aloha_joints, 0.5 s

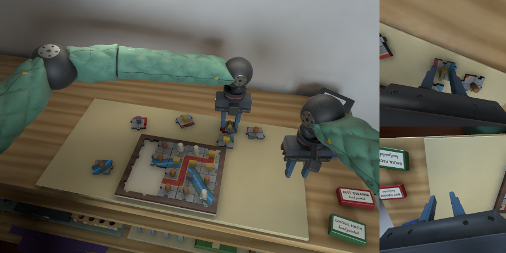R joints 126 77 -121 120 -82 90 25, 615 -472 96, 0 0 -100, -26 96 0, 34. L joints 98 -1 -100 71 -80 83 -97, 814 -263 33, 0 0 -100, 22 -98 0, 34. Torso joints 501. Camera 77 -316 733, 69 18 -70, 27 -96 2
[1.711, -0.011, -1.739, 1.247, -1.390, 1.448, -1.688, 0.30, 2.203, 1.349, -2.110, 2.096, -1.427, 1.575, 0.443, 0.30, 0.501]

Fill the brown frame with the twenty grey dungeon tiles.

[1.710, -0.012, -1.739, 1.245, -1.390, 1.449, -1.689, 0.00, 2.203, 1.349, -2.110, 2.095, -1.427, 1.575, 0.443, 0.30, 0.501]
